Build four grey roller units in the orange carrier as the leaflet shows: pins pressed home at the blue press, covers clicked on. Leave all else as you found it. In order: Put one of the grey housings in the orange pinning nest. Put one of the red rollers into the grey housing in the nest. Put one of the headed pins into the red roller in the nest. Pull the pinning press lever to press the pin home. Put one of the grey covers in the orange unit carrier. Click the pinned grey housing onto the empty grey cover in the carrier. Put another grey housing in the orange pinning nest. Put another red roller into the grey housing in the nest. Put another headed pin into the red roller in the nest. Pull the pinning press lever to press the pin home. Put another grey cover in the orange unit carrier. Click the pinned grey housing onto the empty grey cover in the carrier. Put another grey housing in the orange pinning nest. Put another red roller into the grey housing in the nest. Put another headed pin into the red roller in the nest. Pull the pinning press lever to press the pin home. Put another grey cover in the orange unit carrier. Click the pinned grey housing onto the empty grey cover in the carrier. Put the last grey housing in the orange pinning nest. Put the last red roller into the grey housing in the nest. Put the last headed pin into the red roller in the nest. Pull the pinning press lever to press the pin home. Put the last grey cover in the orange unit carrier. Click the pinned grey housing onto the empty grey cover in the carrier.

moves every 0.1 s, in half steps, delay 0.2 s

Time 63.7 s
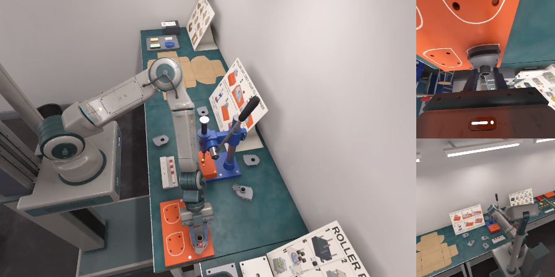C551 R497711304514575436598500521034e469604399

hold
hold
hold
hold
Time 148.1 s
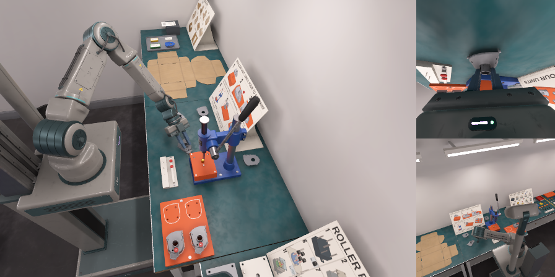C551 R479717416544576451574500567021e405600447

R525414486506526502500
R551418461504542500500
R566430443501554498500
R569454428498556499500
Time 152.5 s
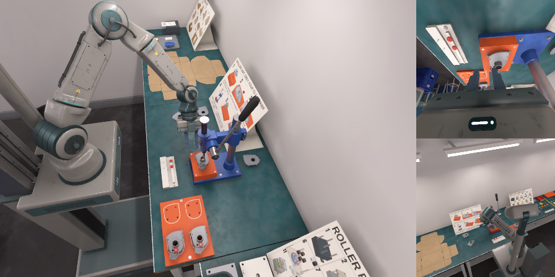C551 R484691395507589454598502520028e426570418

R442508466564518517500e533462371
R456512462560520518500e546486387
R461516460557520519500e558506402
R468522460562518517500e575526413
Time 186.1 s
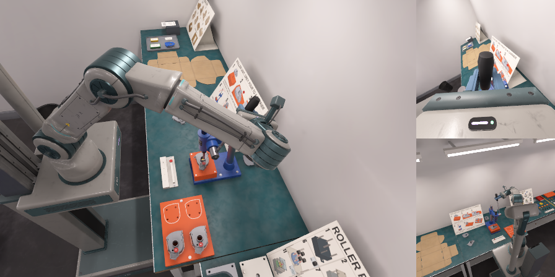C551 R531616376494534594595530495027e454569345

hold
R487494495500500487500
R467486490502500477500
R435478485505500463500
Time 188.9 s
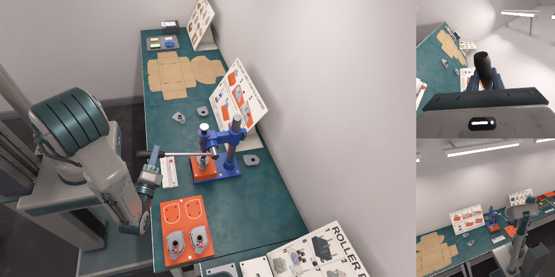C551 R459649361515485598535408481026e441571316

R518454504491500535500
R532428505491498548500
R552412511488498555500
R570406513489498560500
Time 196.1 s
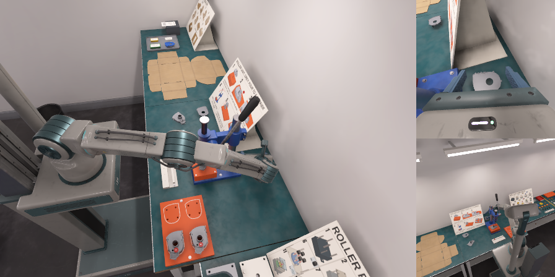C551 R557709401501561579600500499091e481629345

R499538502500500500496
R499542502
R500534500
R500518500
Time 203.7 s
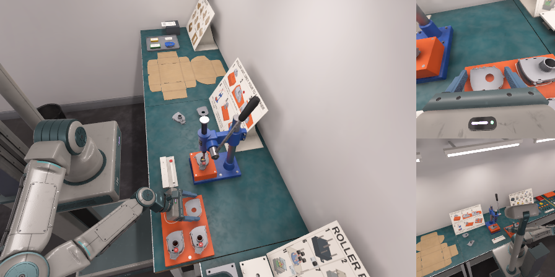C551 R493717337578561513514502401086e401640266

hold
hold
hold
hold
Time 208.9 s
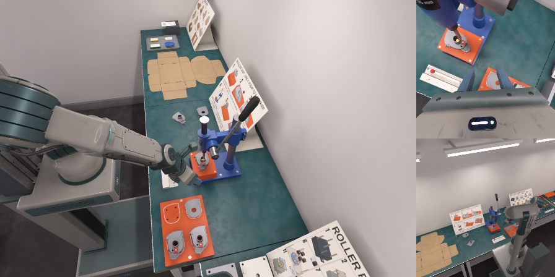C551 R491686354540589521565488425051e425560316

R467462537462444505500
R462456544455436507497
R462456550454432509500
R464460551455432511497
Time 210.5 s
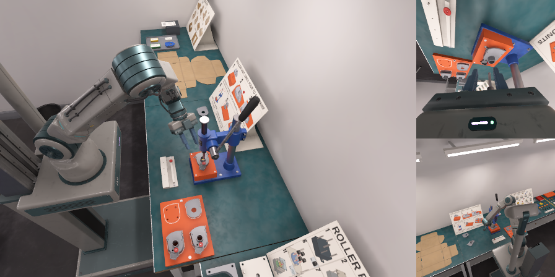C551 R489689393538579452578501563035e463577362

R513510483501500498500e503508491
R504502495
hold
hold
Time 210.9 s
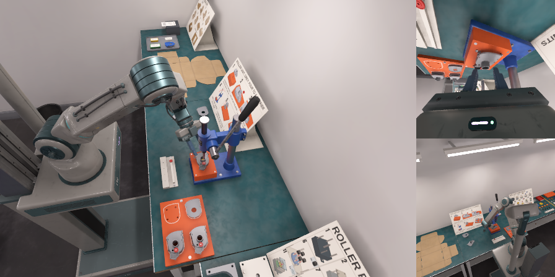C551 R495696391541576449578500563035e467584365

hold
hold
R510516485
R521530472500500500497
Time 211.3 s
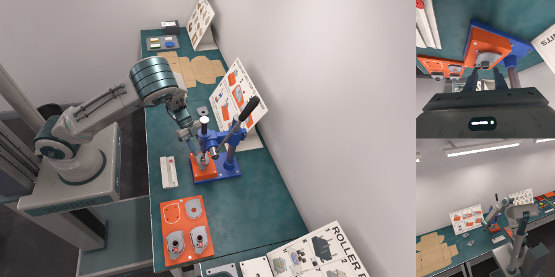C551 R495696391541576449578500563035e467584364

R524532470
R519524477
R509514486
hold
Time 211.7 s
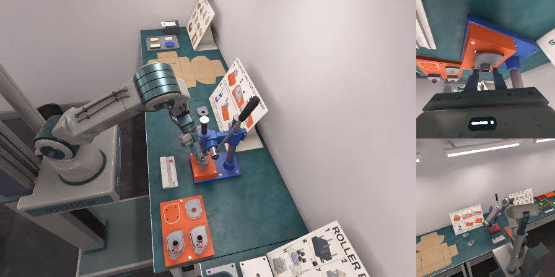C551 R499701387541576449578500563032e469587362

hold
R500498500500500500468
hold
hold
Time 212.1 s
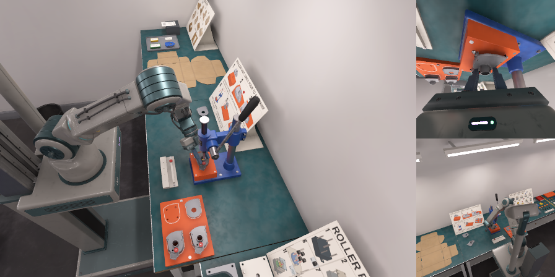C551 R500703385541575449578500563032e470588362

hold
hold
hold
hold
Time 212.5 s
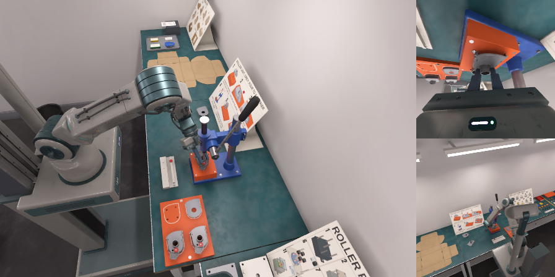C551 R500702385541576449578500563022e470588361

hold
hold
hold
R500482500
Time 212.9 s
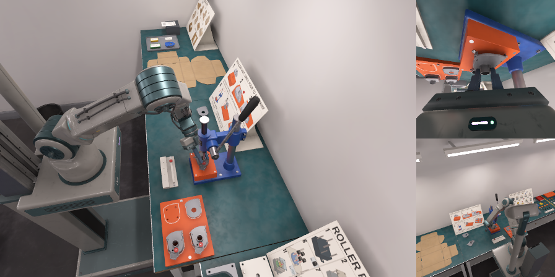C551 R500702385541576449578500563022e470588361

R497468501
R482470508
R465484515e493488506
R445492510501502498500
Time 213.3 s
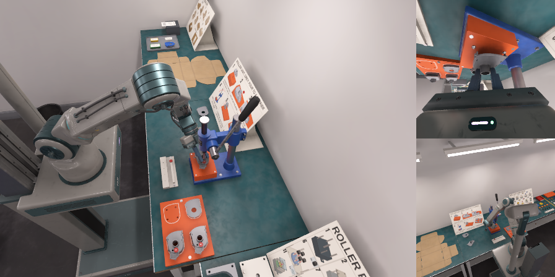C551 R500699385541576449578500563022e468585361

R433494492501504496500
R429492457502504494500
R435492423502504494500e478470462
R455492396499504497500e477472442
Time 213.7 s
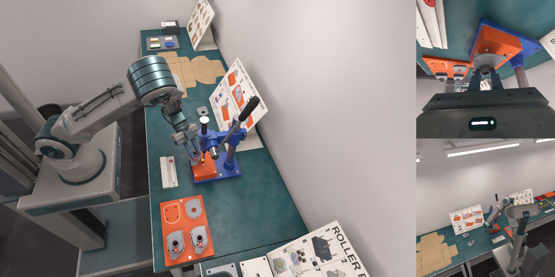C551 R489696386542575449578498562022e466582363

R480492386495502502500e475474435
R508496386492500505500e472476432
R525500386491498507500e472482432
R535506387e473490428
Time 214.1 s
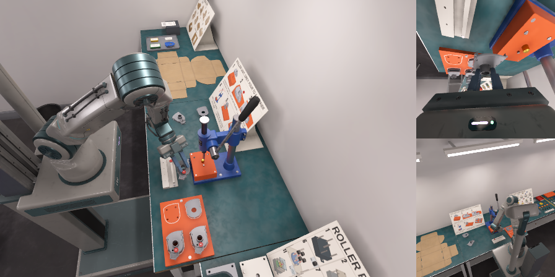C551 R480695366543574448579497561022e461575352

R540514393499496502500e478498428
R537530411504496501500e488512434
R531540435508498501500e498524442
R518540464
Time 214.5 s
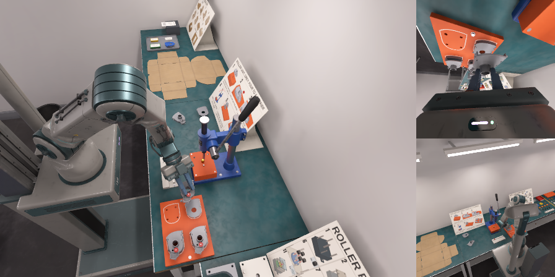C551 R487696341541573446578503562022e456573337

R507536488503498499500
R500522500
hold
hold
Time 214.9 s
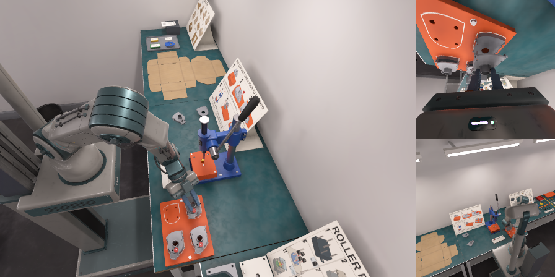C551 R491704332541576449577501563022e457579328

hold
hold
hold
R500500500
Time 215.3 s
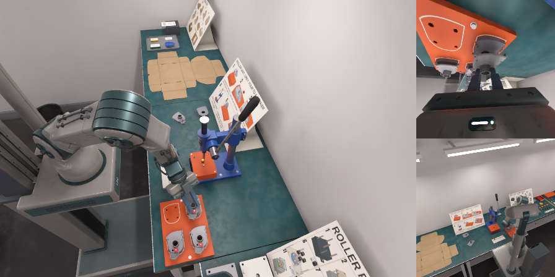C551 R491705332541575449577500564022e458580328

hold
hold
hold
hold
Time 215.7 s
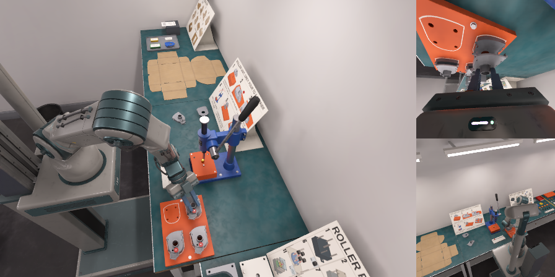C551 R491705332541576449577500564022e458580328

hold
R500502500
R502516501501504498500
R504528501499508497500
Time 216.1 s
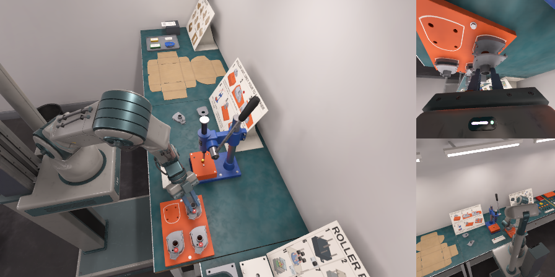C551 R491705332541576449577500563022e458580328

R503528503
R499520502
R498514499
R501514498
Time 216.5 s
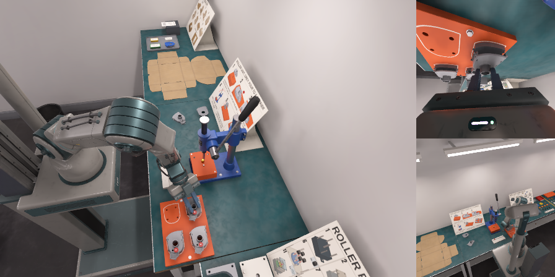C551 R492710333540575447579500561022e462586328

hold
R500512500
hold
hold
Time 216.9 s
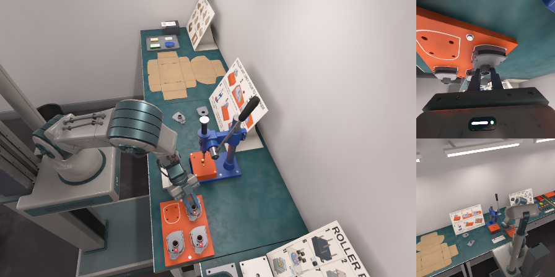C551 R491711333541574447579500561022e463587329

R500508500502500501510
R501502498502500501512e497502490
hold
hold
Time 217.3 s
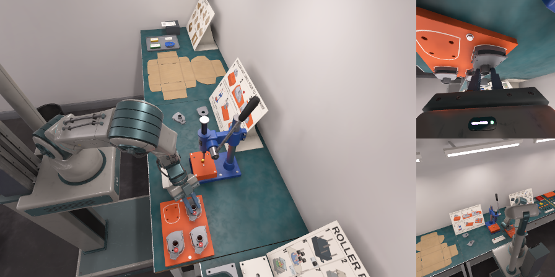C551 R491711333541574447579500561030e463587329

hold
hold
hold
hold
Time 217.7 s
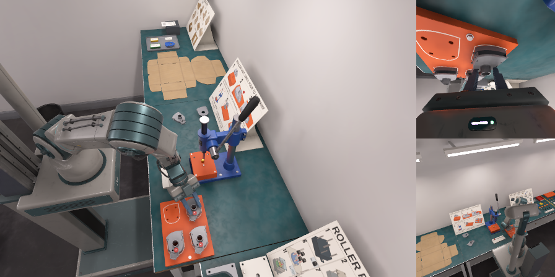C551 R492711332541575447579499561033e463587327

hold
hold
hold
hold
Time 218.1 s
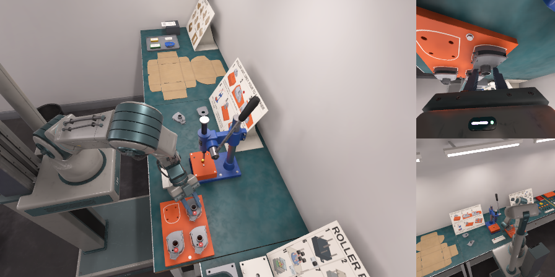C551 R492711332541575447579499561033e463587327

hold
hold
hold
hold
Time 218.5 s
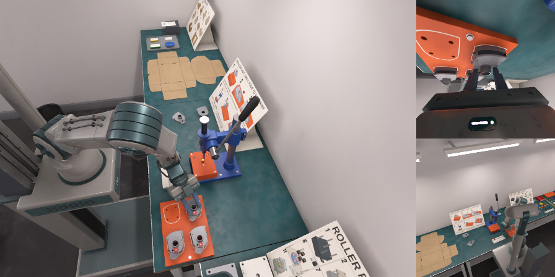C551 R491711332541575447579499561033e463587327

hold
hold
hold
hold
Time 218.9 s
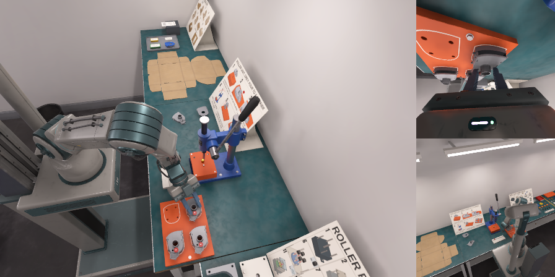C551 R491711332541575447579499561033e463587327

hold
hold
hold
hold
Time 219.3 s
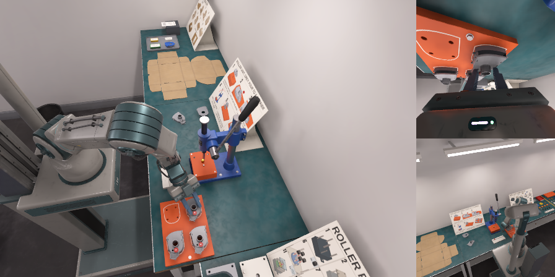C551 R491711332541575447579499561033e463587327

hold
hold
hold
hold
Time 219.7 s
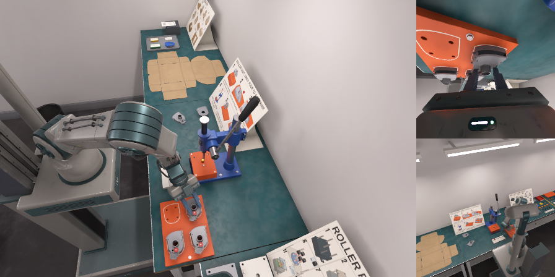C551 R491711332541575447579499561033e463587327

hold
hold
hold
hold
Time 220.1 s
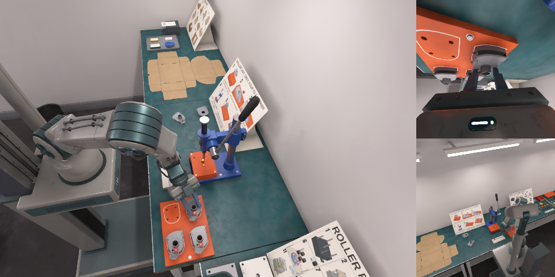C551 R491711332541575447579499561033e463587327

hold
hold
hold
hold
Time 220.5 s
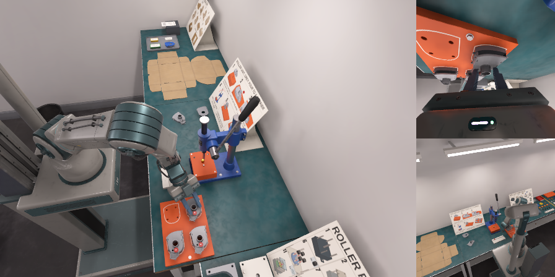C551 R491711332541575447579499561033e463587327

hold
hold
hold
hold
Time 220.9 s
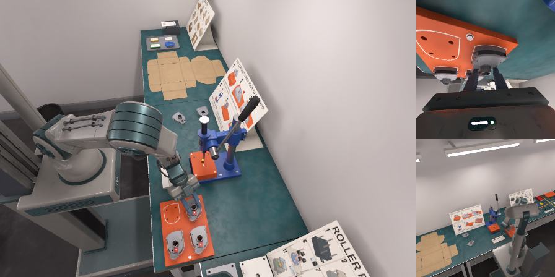C551 R491711332541575447579499561033e463587327

hold
hold
hold
hold
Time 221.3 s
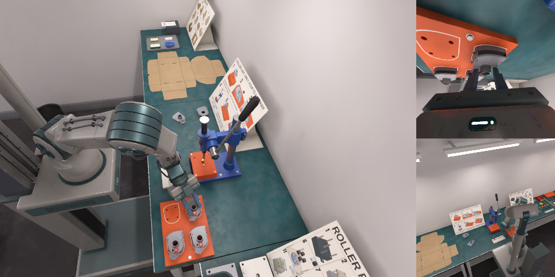C551 R491711332541575447579499561033e463587327

hold
hold
hold
hold
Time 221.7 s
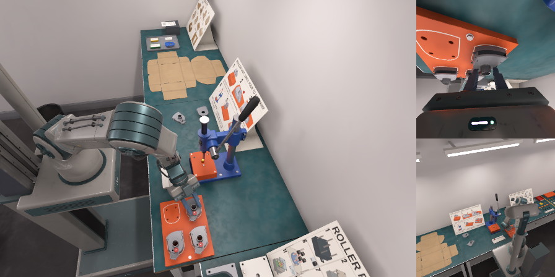C551 R491711332541575447579499561033e463587327

hold
hold
hold
hold
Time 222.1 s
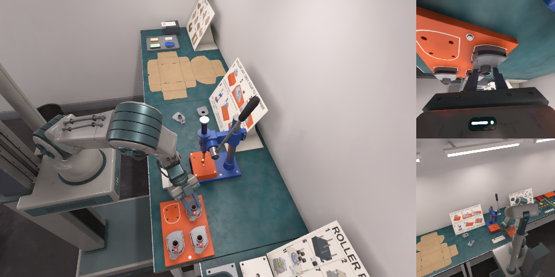C551 R491711332541575447579499561033e463587327

hold
hold
hold
hold
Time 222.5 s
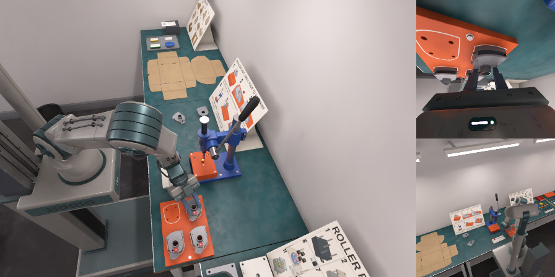C551 R491711332541575447579499561033e463587327

hold
hold
hold
hold
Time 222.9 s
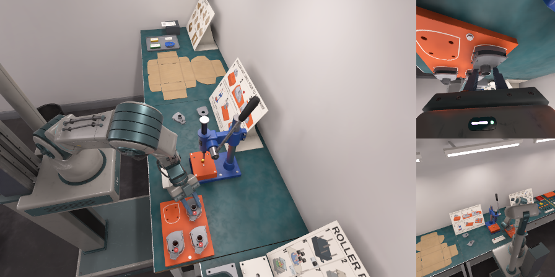C551 R491711332541575447579499561033e463587327

hold
R490476515
R479454535
R469448567502500501500
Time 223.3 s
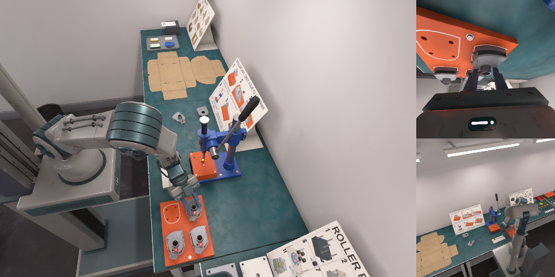C551 R491711332541575447579499561033e463587327

R465456596504498501500e494466557
R463462612e504476565
R461468618504498501500e507484573
R463472623504496501500e509488578
